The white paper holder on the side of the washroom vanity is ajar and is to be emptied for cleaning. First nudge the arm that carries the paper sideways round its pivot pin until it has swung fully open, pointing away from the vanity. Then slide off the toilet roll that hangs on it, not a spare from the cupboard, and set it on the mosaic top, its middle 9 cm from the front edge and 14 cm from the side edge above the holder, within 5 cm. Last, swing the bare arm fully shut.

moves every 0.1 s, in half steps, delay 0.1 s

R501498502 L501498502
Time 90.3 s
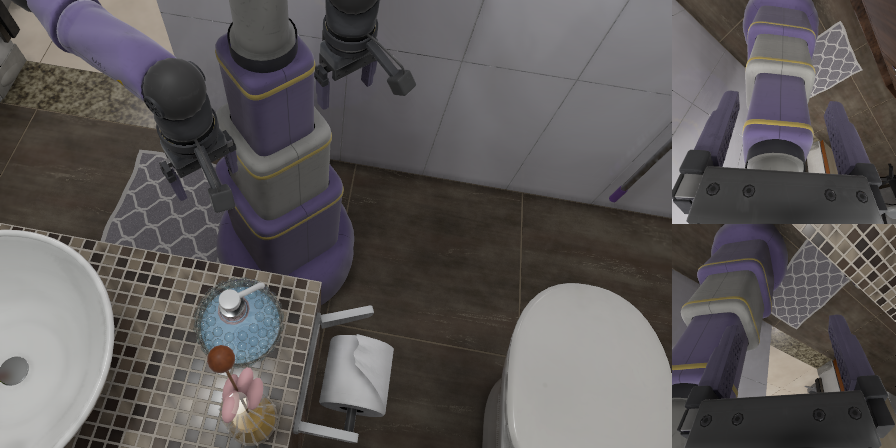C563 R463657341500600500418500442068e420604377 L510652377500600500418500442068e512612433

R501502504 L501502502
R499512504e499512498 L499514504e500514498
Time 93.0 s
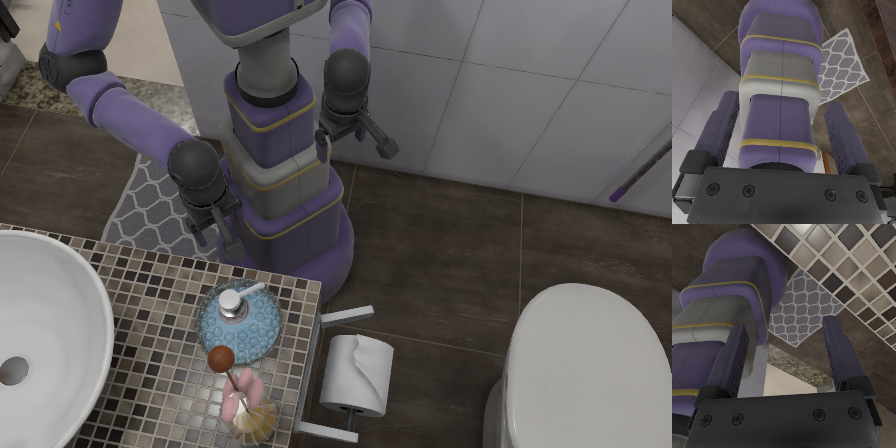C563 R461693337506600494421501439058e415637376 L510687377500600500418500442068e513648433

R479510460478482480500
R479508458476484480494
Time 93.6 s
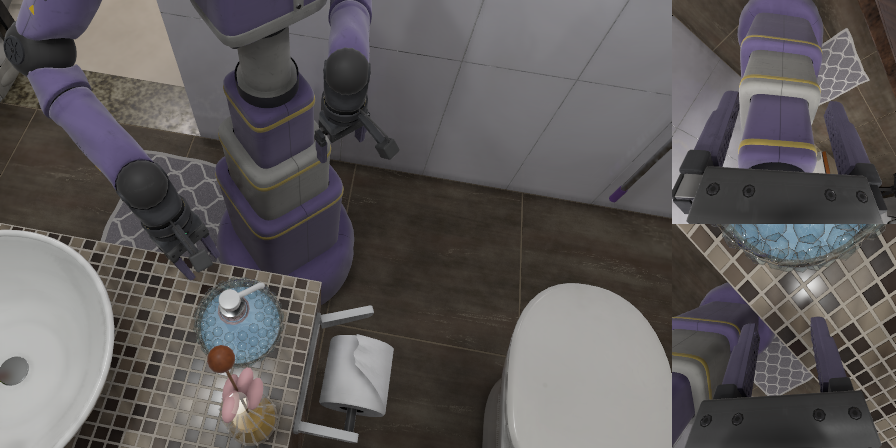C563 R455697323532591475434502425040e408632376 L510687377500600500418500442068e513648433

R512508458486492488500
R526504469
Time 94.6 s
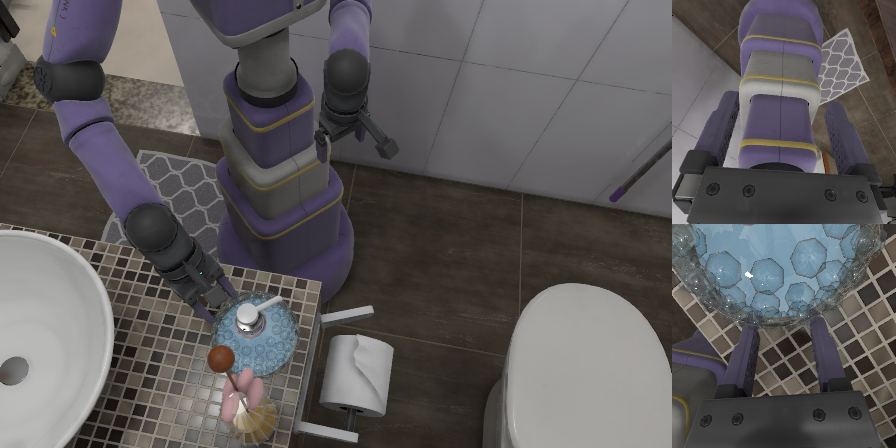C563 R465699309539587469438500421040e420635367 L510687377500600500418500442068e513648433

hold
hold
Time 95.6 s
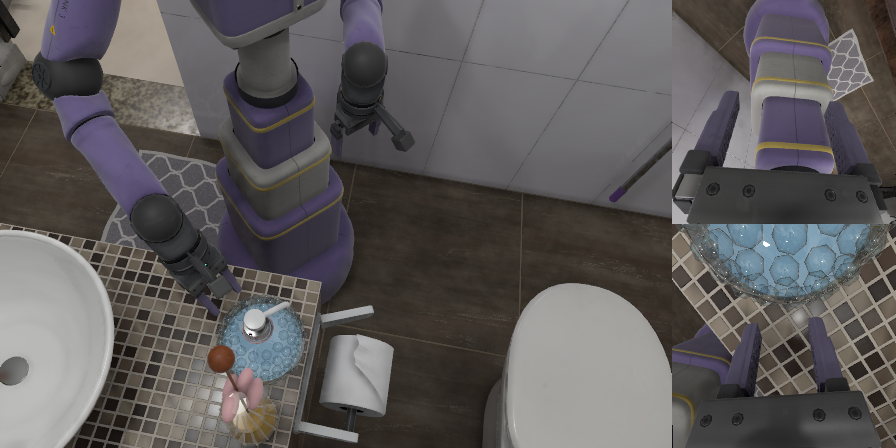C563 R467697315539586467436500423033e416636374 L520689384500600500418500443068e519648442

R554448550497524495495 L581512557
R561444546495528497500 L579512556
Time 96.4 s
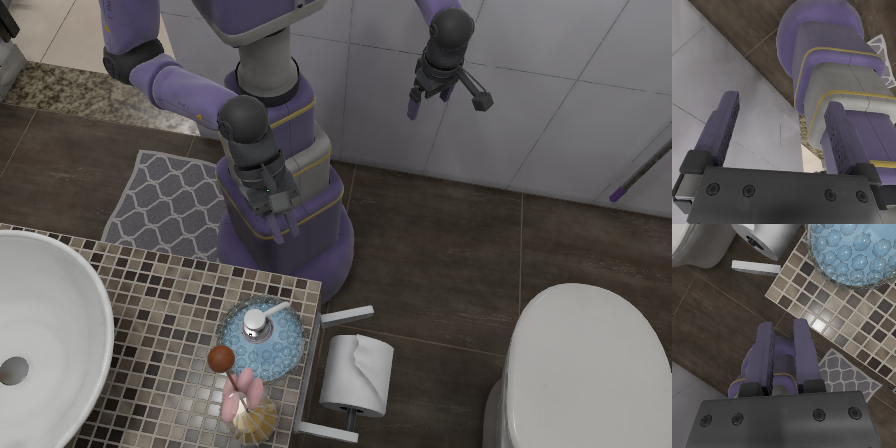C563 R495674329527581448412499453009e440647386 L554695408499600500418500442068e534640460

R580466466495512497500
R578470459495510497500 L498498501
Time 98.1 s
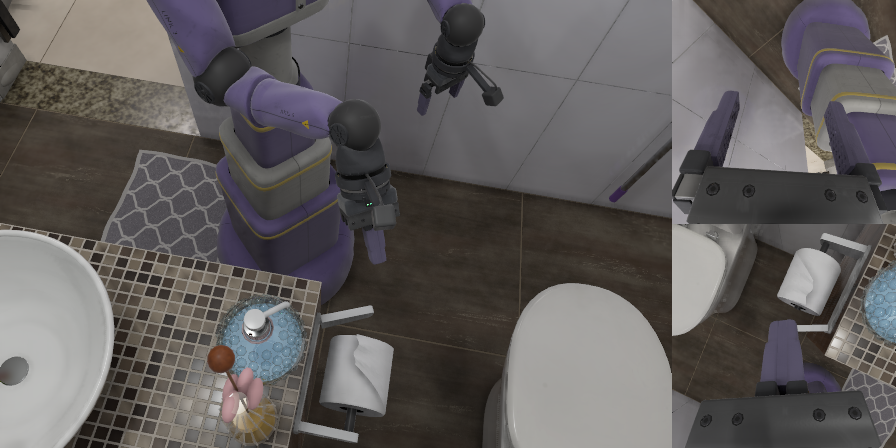C563 R522664316522576439406500466000e466642375 L556695410500600500418500442068e534640461

R496510501e507510506 L498508500e503510497
R498520501e509522506 L496520501e504520499
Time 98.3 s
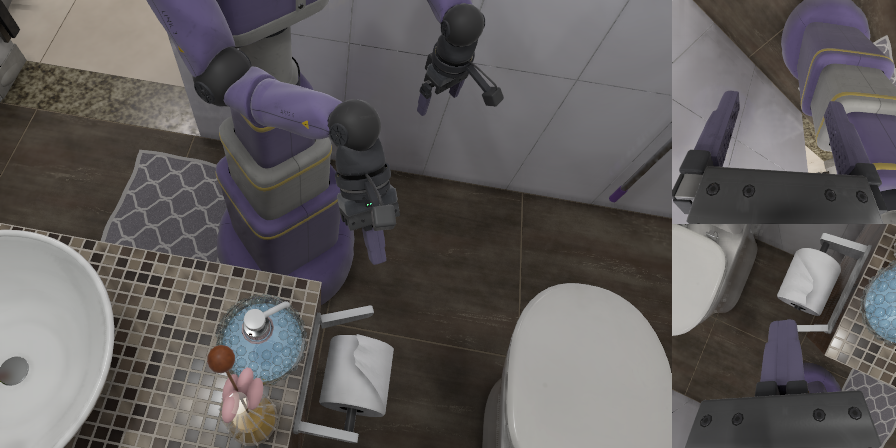C563 R522665316522576439406500466000e466642376 L556695410500600500418500442068e534640461

R498530501e509532504 L498530501e506532499
R498538500e507538504 L498538501e505538497
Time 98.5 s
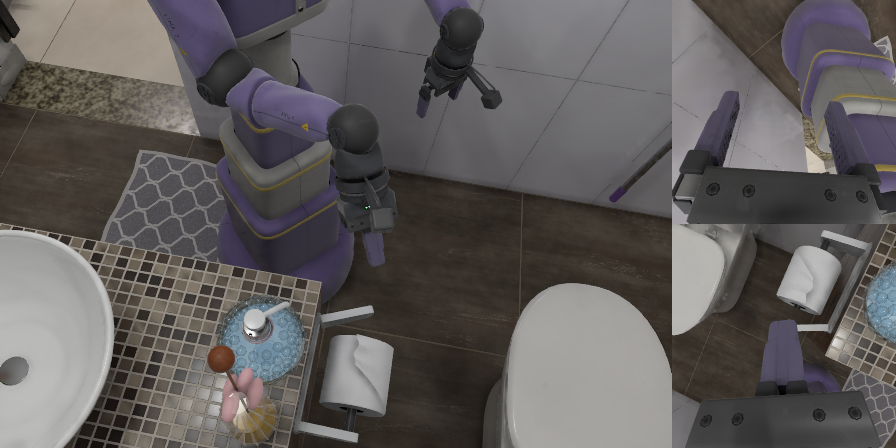C563 R522667316522577439406500466000e467644377 L556698410500600500418500442068e534642461

R498548500e507542506 L498546501e503540497
R496550501e505542505 L498548501e503542497
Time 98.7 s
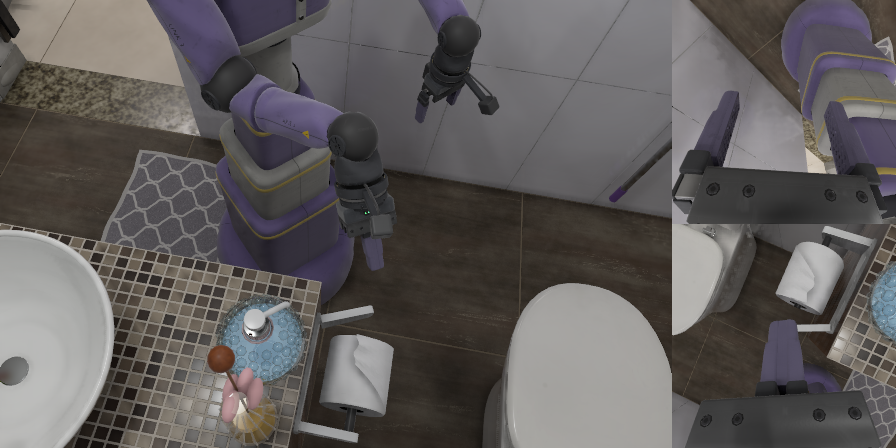C563 R522672316522577439406500466000e467649377 L556702410500600500418500442068e535646461

R496546501e503542503 L498546501e503542497
R498540501e506540501 L498542501e505540497
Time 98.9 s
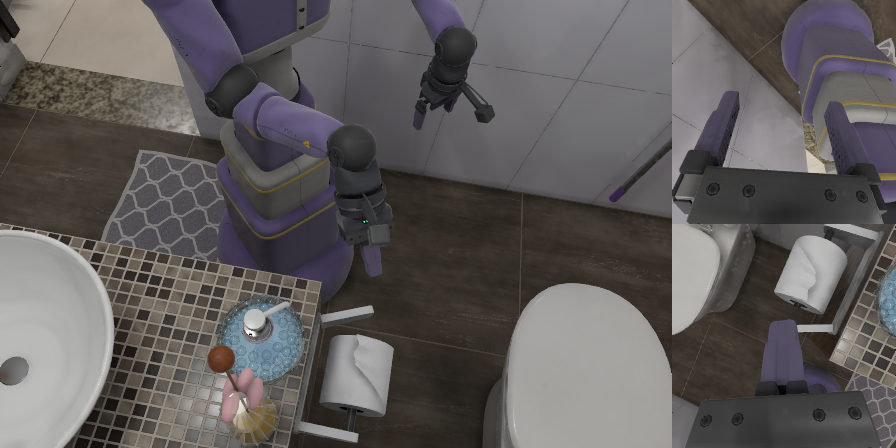C563 R522678316522577439406500466000e468654378 L556708410500600500418500442068e535651461

R498536501e506540501 L498536501e505540497
R498538501e506540499 L498536500e505540497
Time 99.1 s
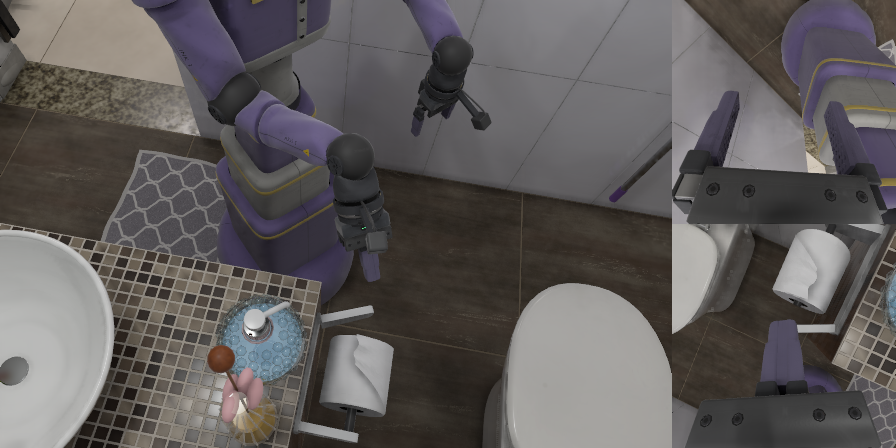C563 R522683316522576439406500466000e468661379 L556714410500600500418500442068e535657461

R496540501e504540501 L498540500e503540497
R496538501e504540501 L498538501e503540497
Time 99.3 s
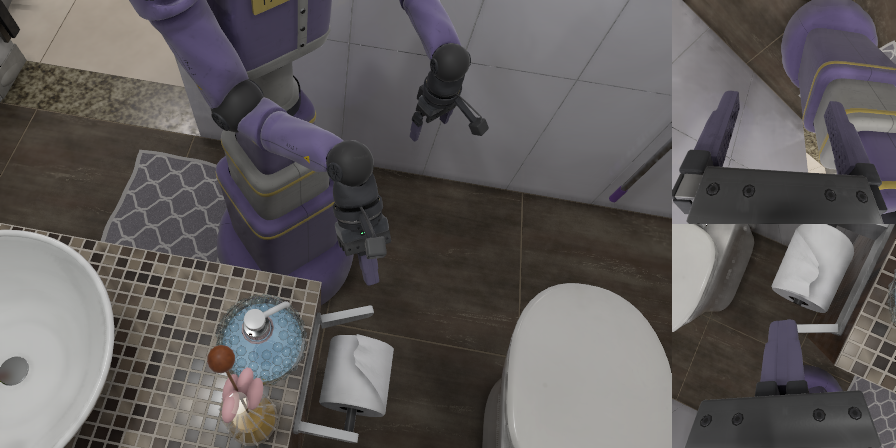C563 R522687316522577439406500466000e469663379 L556717410500600500418500442068e535659461

R498538501e506540499 L496538501e502540499
R498540501e506540499 L496540501e505540497
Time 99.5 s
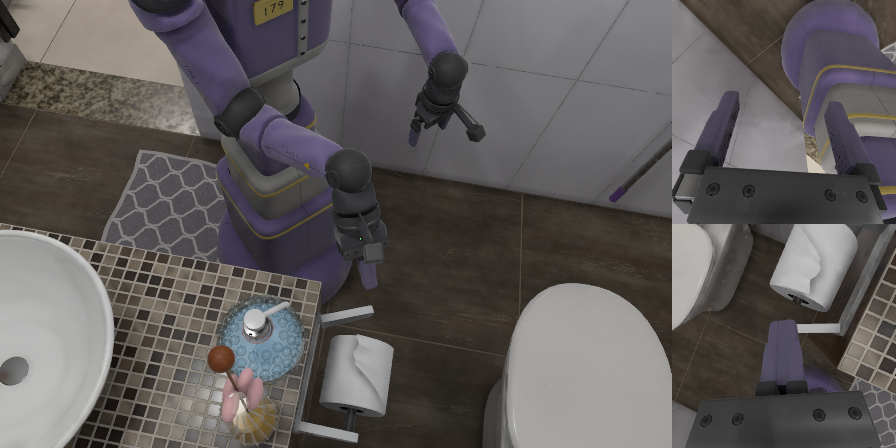C563 R522691316522577439406500466000e469668379 L556722410500600500418500442068e535664461

R498538500e506540499 L498536500e505540497
R498540500e506540499 L500538500e505540497
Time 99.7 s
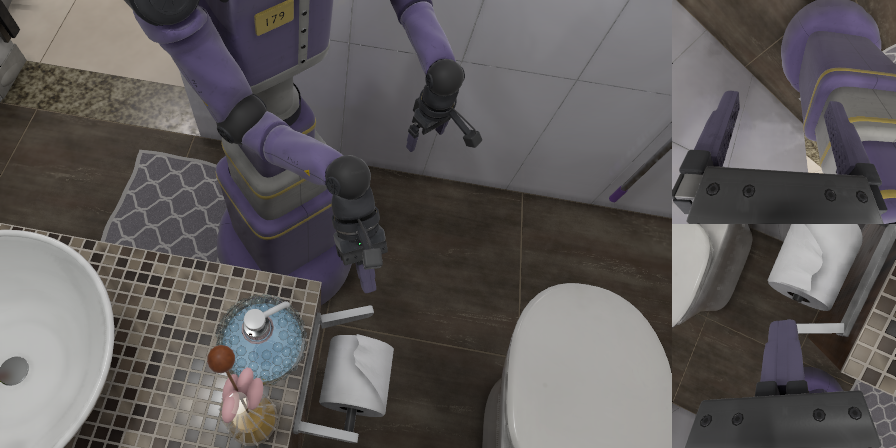C563 R522696316522577439406500466000e469672380 L556726410500600500418500442068e536668461

R498540501e506540499 L498540501e505540497
R498536501e506540501 L498536501e504540499
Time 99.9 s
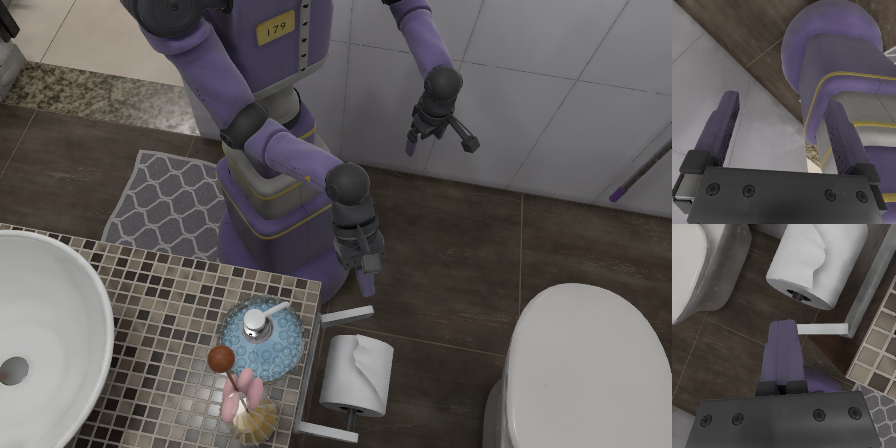C563 R522700316522577439406500466000e469677380 L556731410500600500418500442068e536672461

R496538501e506540501 L498538501e505540497
R496538499e506540499 L498538501e505540497
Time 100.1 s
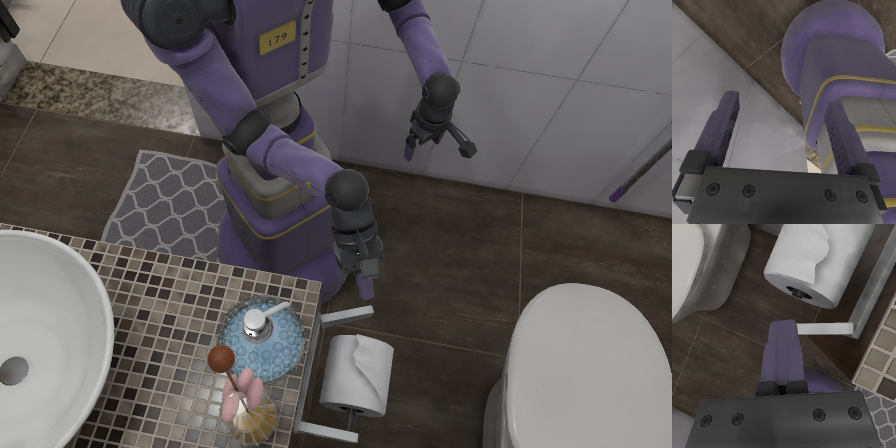C563 R522705316522577439406500466000e470681380 L556735410500600500418500442068e536677461

R498538500e508540500 L498538500e505540497
R498534501e510540502 L498536500e507540498
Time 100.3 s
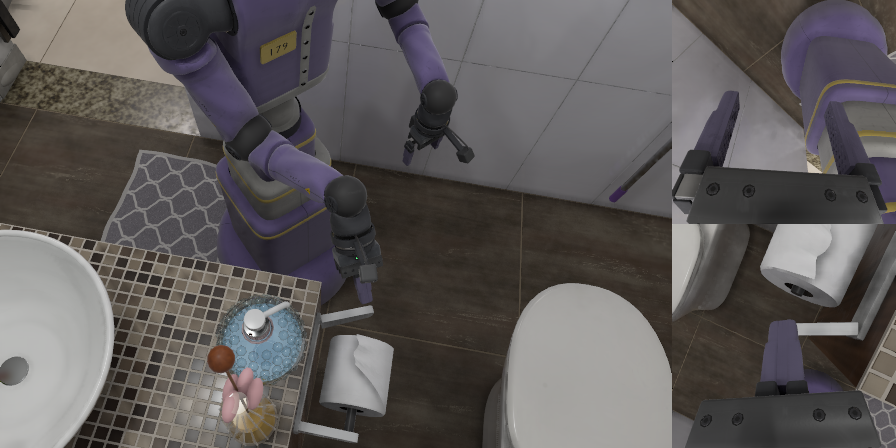C563 R522710316522577439406500466000e471688381 L556740410500600500418500442068e537683461

R498526501e510540502 L498528500e508538500
R498516501e510528500 L498516500e506526499
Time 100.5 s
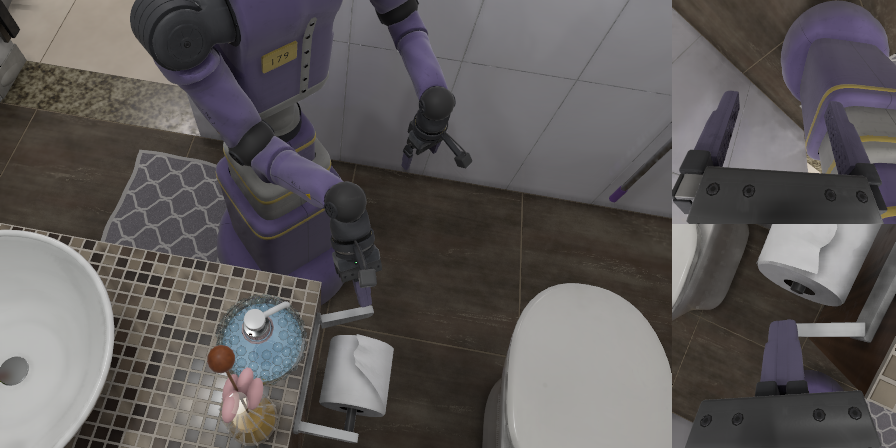C563 R522713316522577439406500466000e471691381 L556744410500600500418500442068e537685461

R498506500e508510502 L498506500
hold
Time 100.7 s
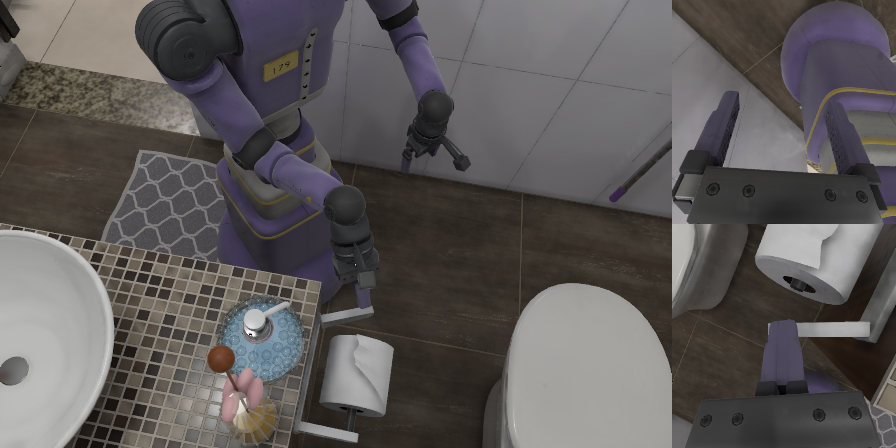C563 R522715316522576439406500466000e472695382 L556746409500600500418500442068e538689462

L498500501
hold
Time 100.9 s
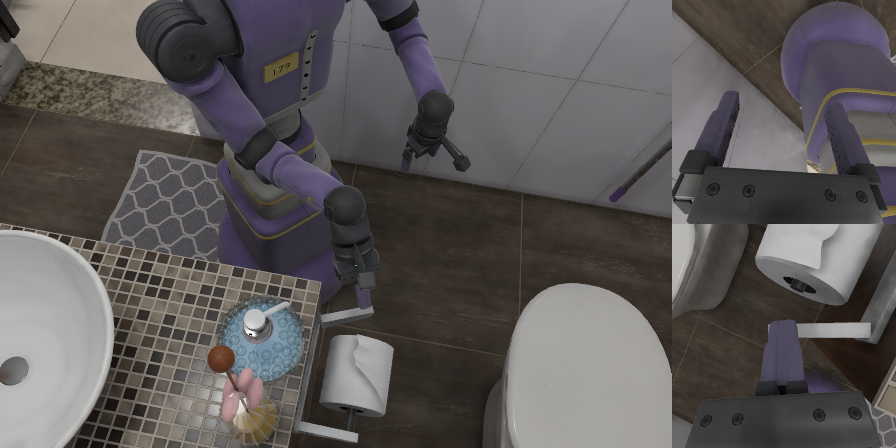C563 R522715316522576439406500466000e472694382 L556746409500600500418500442068e538689462

hold
R500514492e494500482
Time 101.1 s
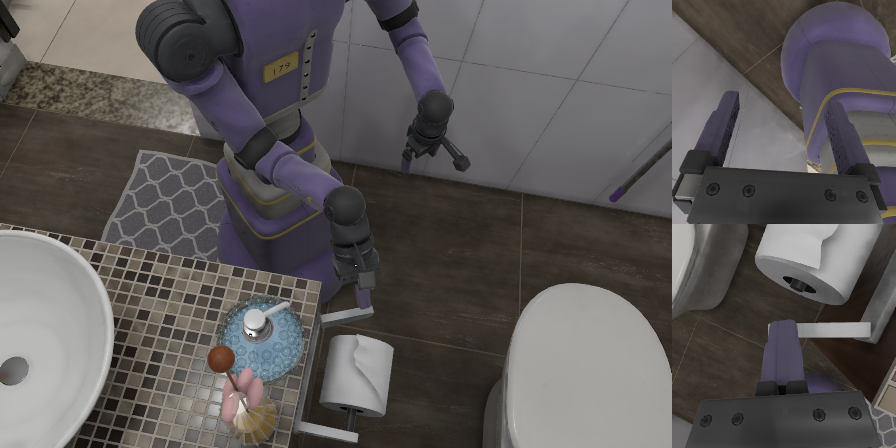C563 R522715316522576439406500466000e472694382 L556746410500600500418500442068e538689462

R502528482e489500469
R504536474e495496468
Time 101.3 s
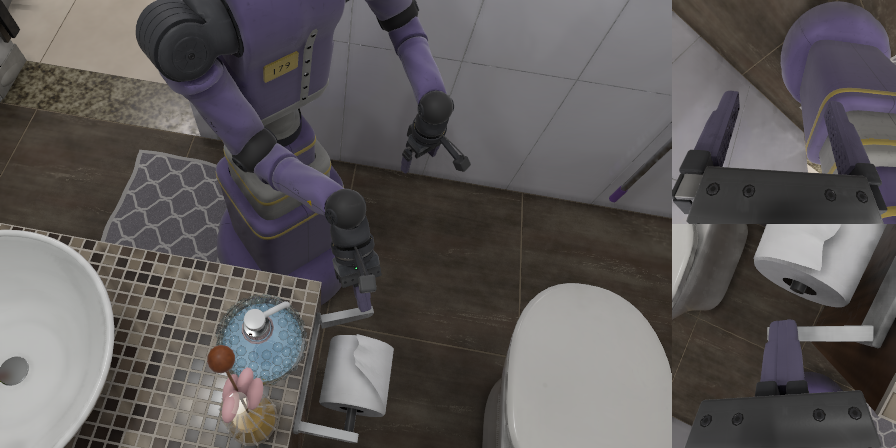C563 R522718315522576439406499466000e472695381 L556746410500600500418500442068e538689462

R505538472500500498500
R506532477
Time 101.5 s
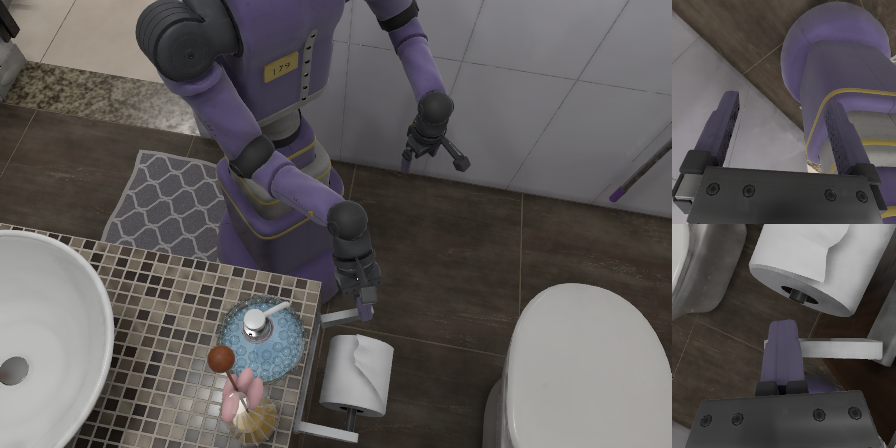C563 R523723311522576439406500466000e471694376 L556746409500600500418500442068e538688462

R503522486
R500512508
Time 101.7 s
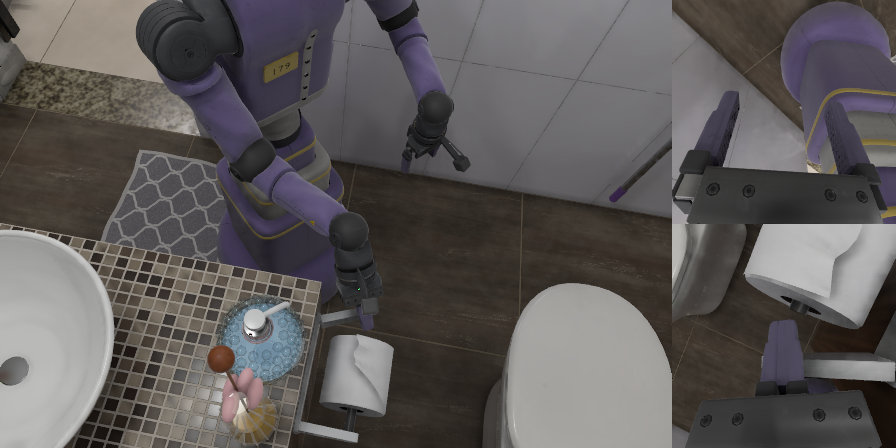C563 R524726309522576439406500466000e471693375 L556746410500600500418500442068e538688462

R496504526
R492502541
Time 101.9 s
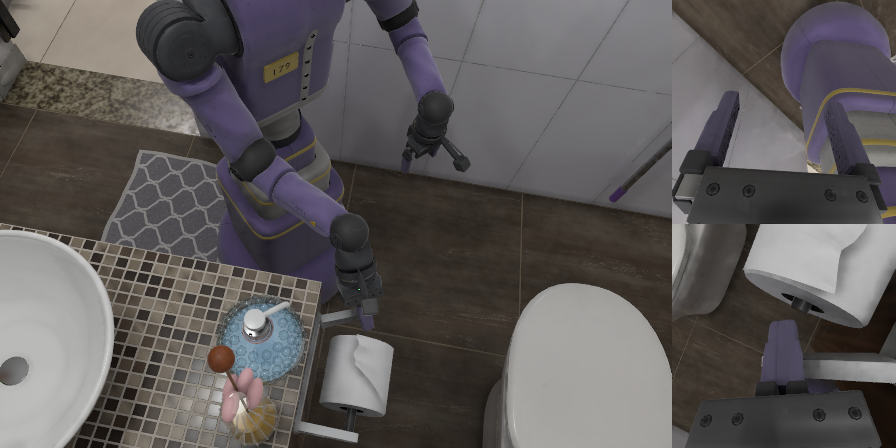C563 R524726310522576439406500466000e471694376 L556746410500600500418500442068e538688462

R488502551e479512528
R479502551e468514523
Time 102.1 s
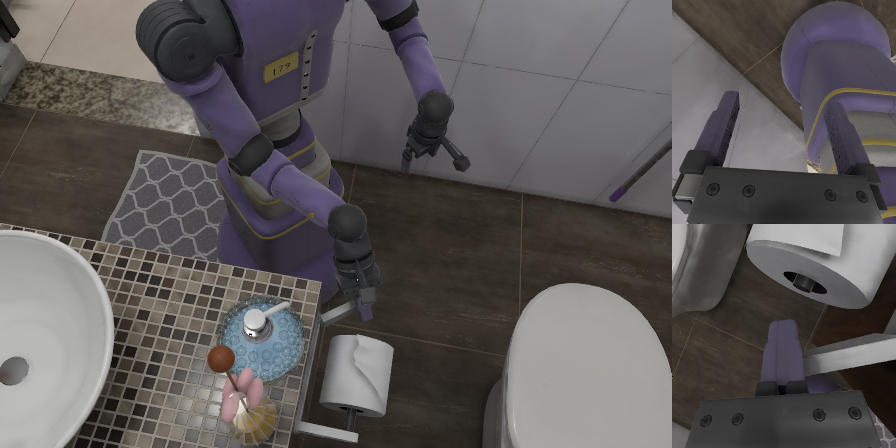C563 R523727315522576439406500466000e470695379 L556746410500600500418500442068e538688462

R472502547e465514524
R465502541
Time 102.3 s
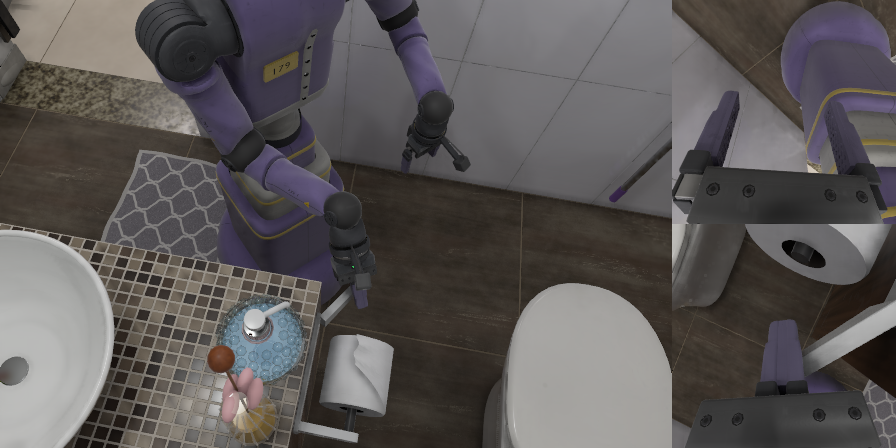C563 R520727322522576439406500466000e464697384 L556746410500600500418500442068e538689462

R462500536
R463500526
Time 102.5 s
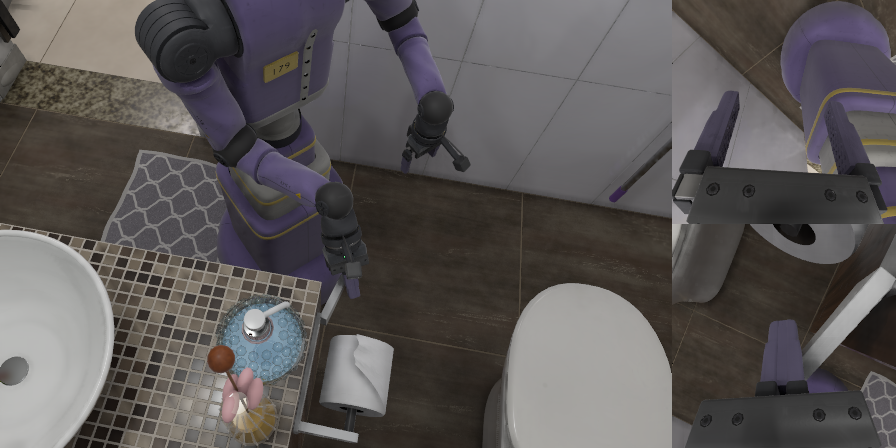C563 R517727325522576439406500466000e462698386 L556746410500600500418500442068e538689462

R469500517
R479502511
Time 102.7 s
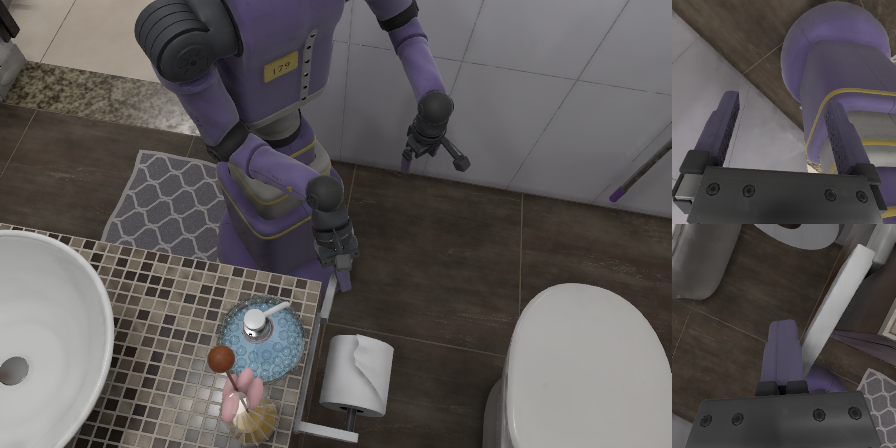C563 R513727328522576439406500466000e457699390 L556746410500600500418500442068e538689462

R486500507
R491500502
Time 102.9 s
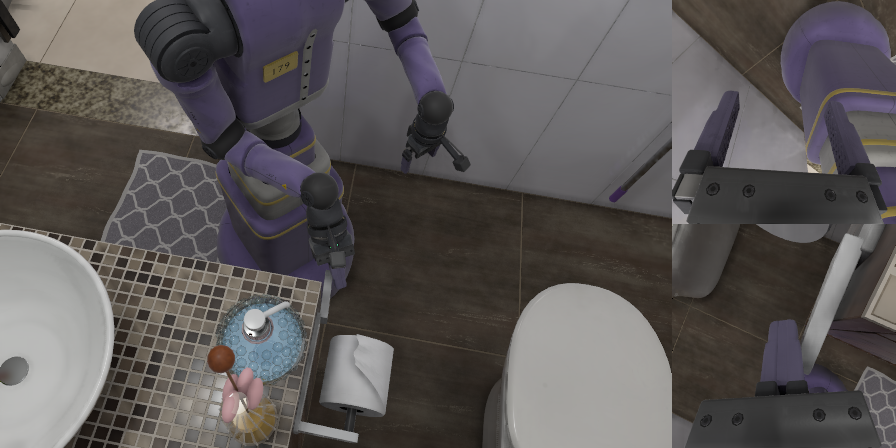C563 R511727329522576439406500466000e456699390 L556746410500600500418500442068e538689462

hold
hold
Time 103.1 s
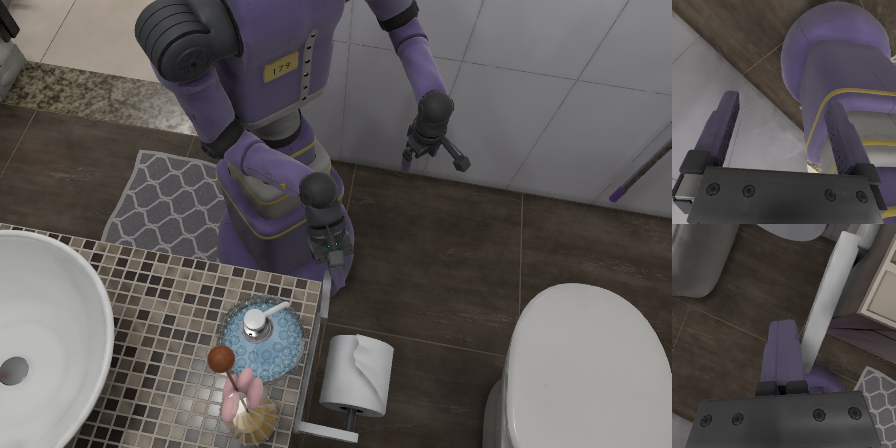C563 R511727329522576439406500466000e456699391 L556746410500600500418500442068e538689462

R509490496493504502514e509500488
R523480491484508504509e522498479
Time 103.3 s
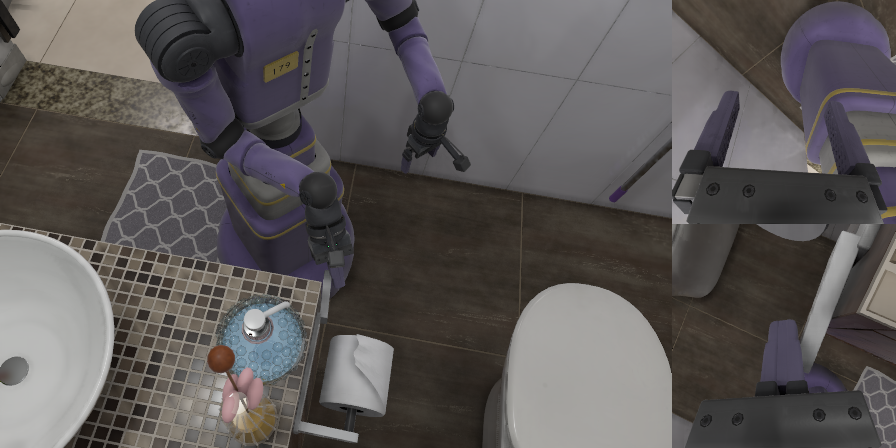C563 R512727329522576439406500466000e456699391 L556746410500600500418500442068e538689462

R536474488476512506500e535494476
R543468486471514507500e542490471
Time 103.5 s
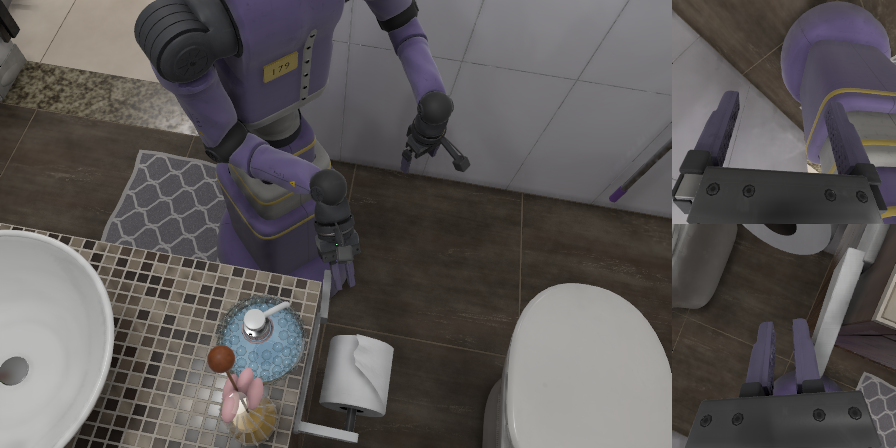C563 R516724327516570430404493471013e460699387 L556746410500600500418500442068e538689462

R537464484470510513500e546488472
R529466482471508518513e545486478
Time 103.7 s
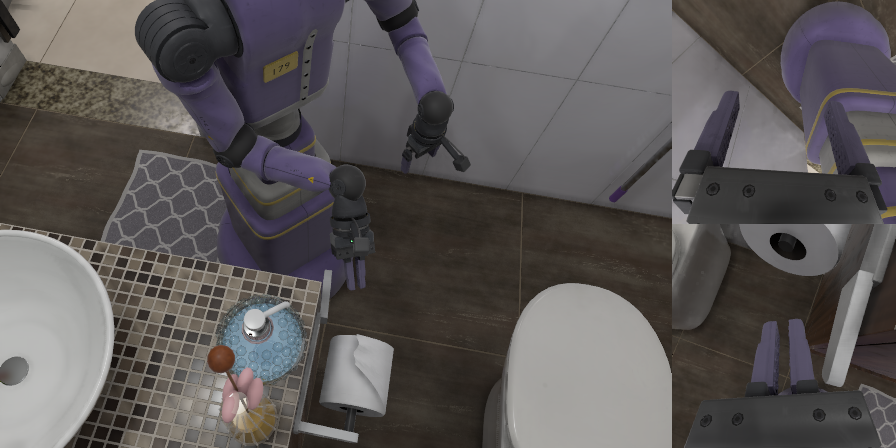C563 R520721326511564424404488476008e462698385 L556746410500600500418500442068e538689462

R521470482471506520500
R515470481472504522515
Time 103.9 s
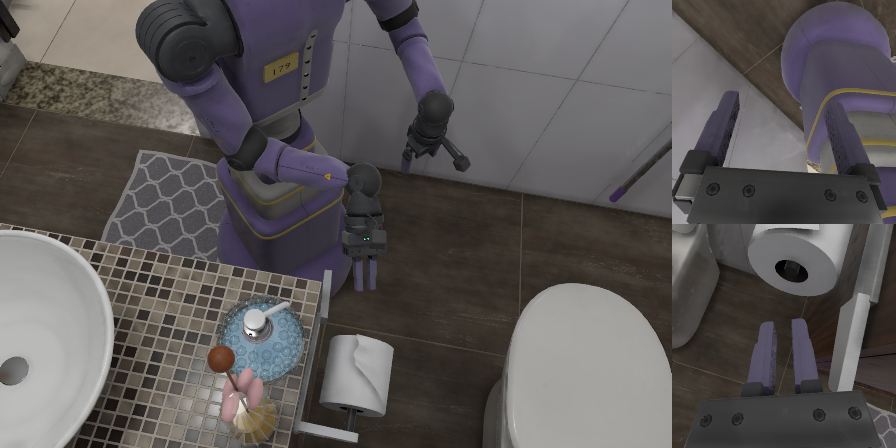C563 R524717323503553416405476482021e469696382 L556746410500600500418500442068e538689462

R513470481474504522500
R511472482476502523506
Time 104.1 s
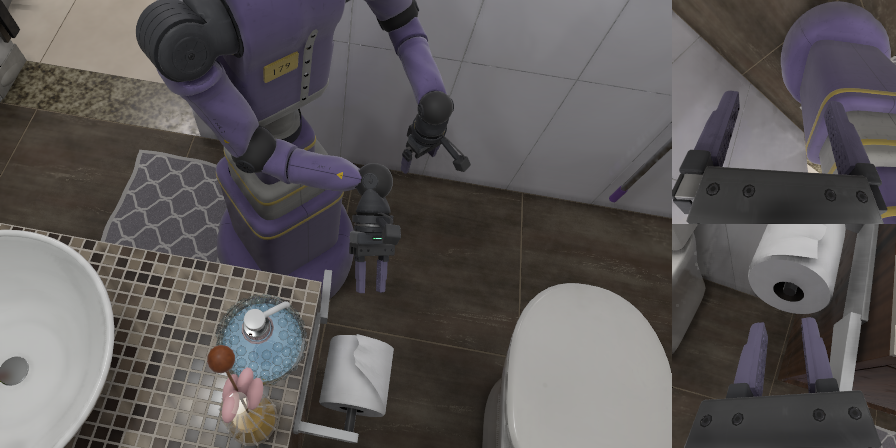C563 R525714322498547412406468485027e471695381 L556746410500600500418500442068e538689462

R508472483475502525500
R507472481475502527505
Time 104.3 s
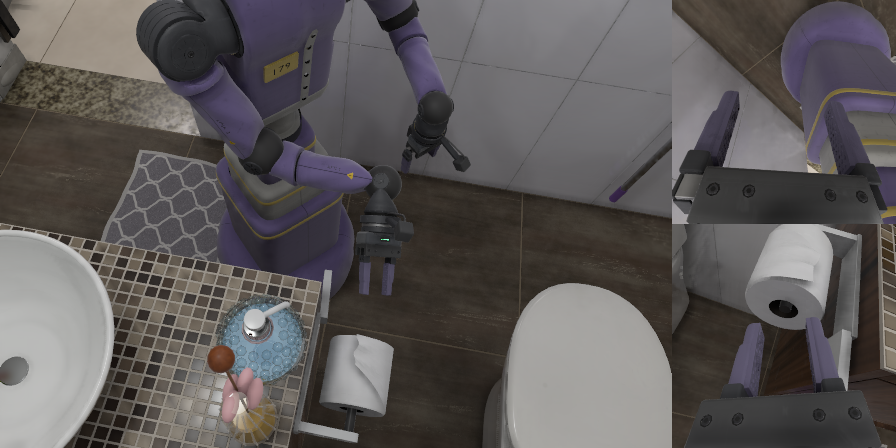C563 R527710319492535407411456491033e476692378 L556746410500600500418500442068e538689462

R507474481475502525500
R506474483477502525506
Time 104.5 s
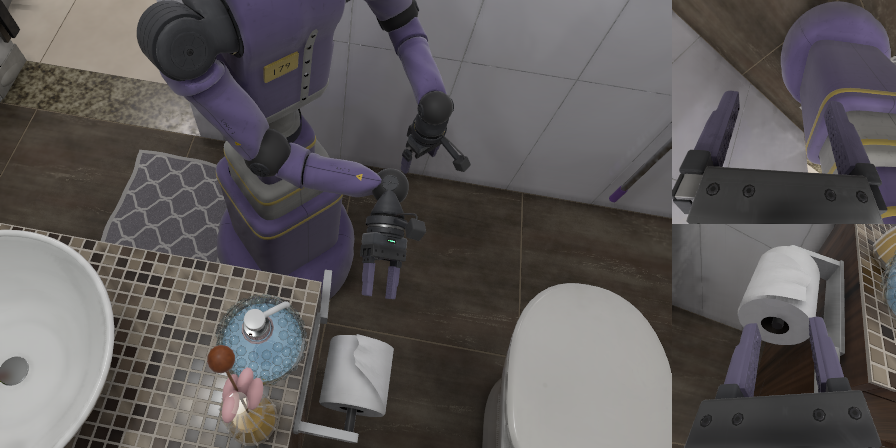C563 R527708317489528405415448495038e477691377 L556746410500600500418500442068e538689462

R506472483477504525500
R506474483477502525504
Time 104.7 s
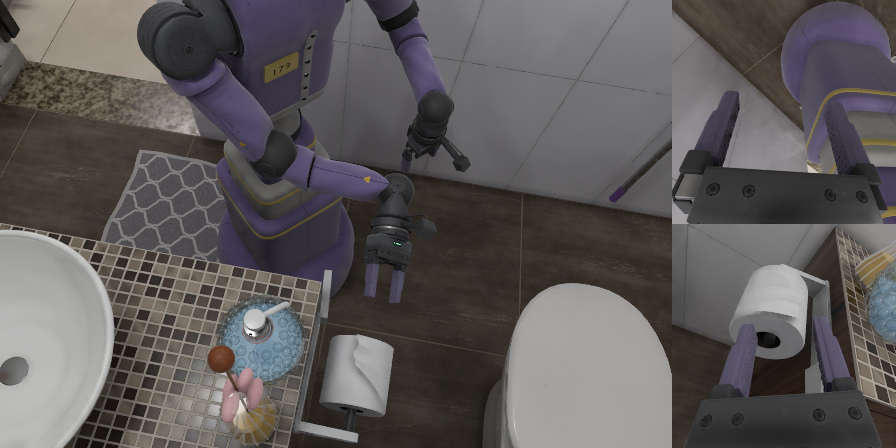C563 R528706315486518403420440501044e480689375 L556746410500600500418500442068e538689462

R505476487480502522500
R502480490484502517500
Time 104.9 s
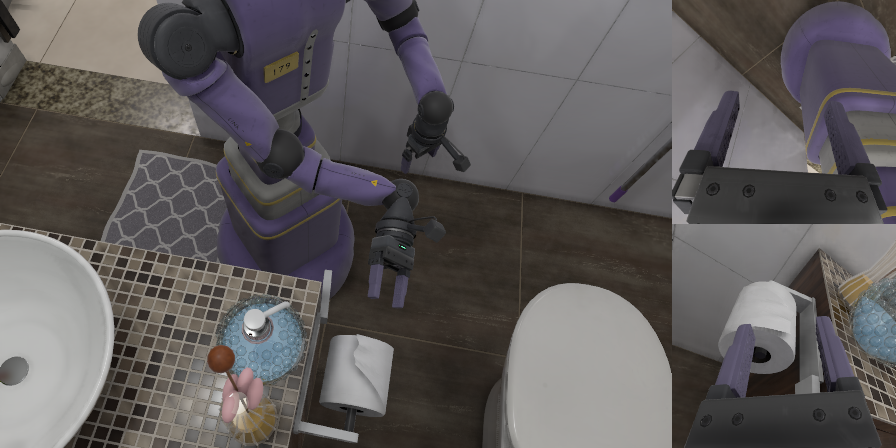C563 R530702313483506402427432508048e485685373 L556746410500600500418500442068e538689462

R499488494
R498496500
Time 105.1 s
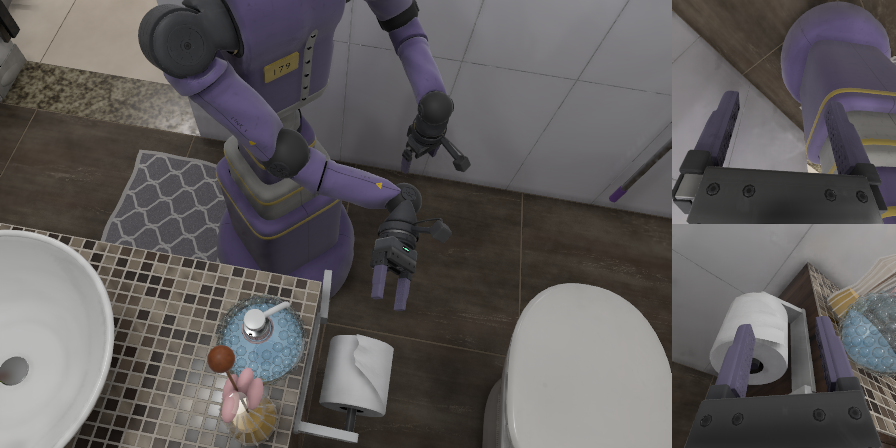C563 R530701312483502402430429511048e486684372 L556746410500600500418500442068e538689462

hold
hold
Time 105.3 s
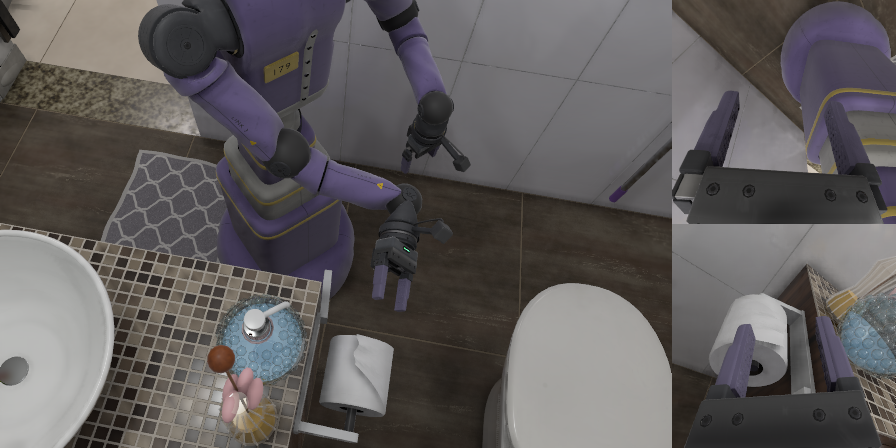C563 R530701312483502402430430511048e486684372 L556746410500600500418500442068e538689462

R496498501
hold
R496502501 L498502501
R496512501e504508499 L498512501e505510497
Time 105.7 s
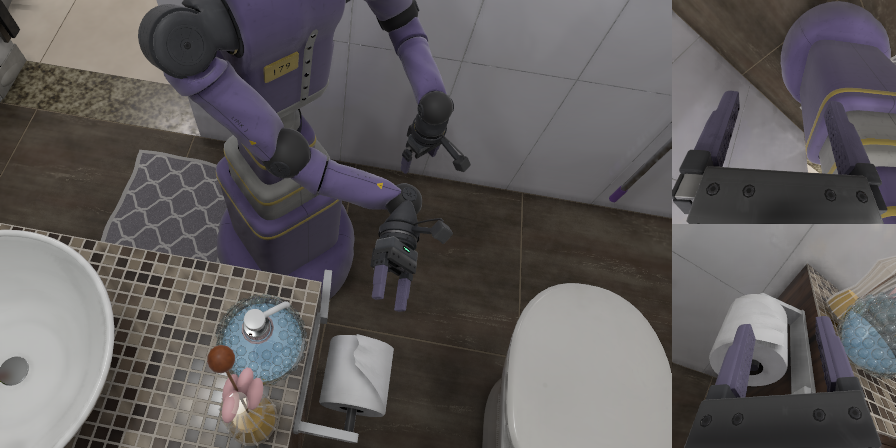C563 R530701312483502402430430511048e486684372 L556746410500600500418500442068e538689462

R498524501e503526497 L498524501e507524498
R498536501e503540497 L498536500e507536498
